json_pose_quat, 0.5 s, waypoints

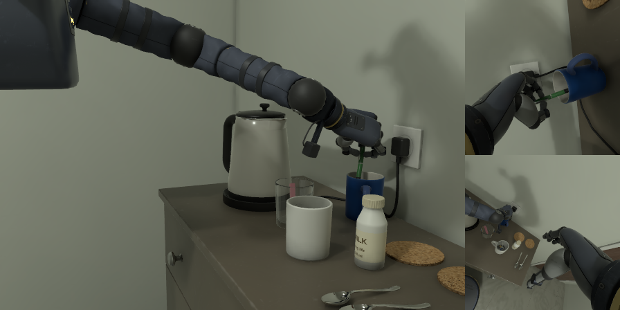R 385 -214 1461, 0 0 -100, 100 0 0, 96, tips 15 -12 123, 21 106 124, 4 106 125, -13 107 122, -28 104 102. L 724 35 1086, 50 60 -62, -77 64 1, 1, tips 18 -34 106, 19 -56 108, 7 -44 65, -10 -43 57, -21 -41 52. Camera 107 -774 1277, 35 92 -19, 93 -35 0
{"right": {"position": [0.385, -0.214, 1.461], "rotation": [0.000, -0.707, -0.708, 0.000], "gripper": 0.096, "thumb": [0.015, -0.012, 0.123], "index": [0.021, 0.106, 0.124], "middle": [0.004, 0.106, 0.125], "ring": [-0.013, 0.107, 0.122], "little": [-0.028, 0.104, 0.102]}, "left": {"position": [0.724, 0.035, 1.086], "rotation": [0.394, -0.381, 0.816, 0.187], "gripper": 0.001, "thumb": [0.018, -0.034, 0.106], "index": [0.019, -0.056, 0.108], "middle": [0.007, -0.044, 0.065], "ring": [-0.010, -0.043, 0.057], "little": [-0.021, -0.041, 0.052]}}

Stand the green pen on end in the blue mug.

{"right": {"position": [0.385, -0.215, 1.461]}, "left": {"position": [0.723, 0.035, 1.054], "rotation": [0.394, -0.381, 0.816, 0.186], "thumb": [0.018, -0.035, 0.106], "index": [0.019, -0.055, 0.108], "middle": [0.007, -0.045, 0.064], "ring": [-0.010, -0.043, 0.058]}}
